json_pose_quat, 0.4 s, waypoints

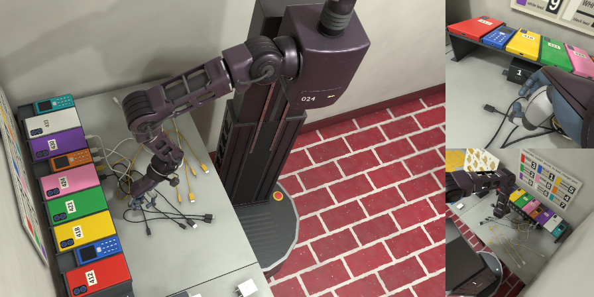R 169 -464 70, 42 3 -91, 6 -100 0, 6, tips 14 26 90, 15 53 92, 5 37 62, -8 34 56, -18 33 50. Base. Camera 795 -532 1450, -49 22 -84, 22 97 12
{"arm": {"position": [0.169, -0.464, 0.070], "rotation": [0.006, -0.976, -0.031, -0.218], "gripper": 0.006, "thumb": [0.014, 0.026, 0.090], "index": [0.015, 0.053, 0.092], "middle": [0.005, 0.037, 0.062], "ring": [-0.008, 0.034, 0.056], "little": [-0.018, 0.033, 0.050]}, "base": [0.000, 0.000, 0.000]}

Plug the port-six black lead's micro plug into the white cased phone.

{"arm": {"position": [0.177, -0.463, 0.067], "rotation": [0.017, -0.973, -0.074, -0.217], "thumb": [0.015, 0.026, 0.091], "index": [0.014, 0.053, 0.092], "little": [-0.017, 0.033, 0.050]}}
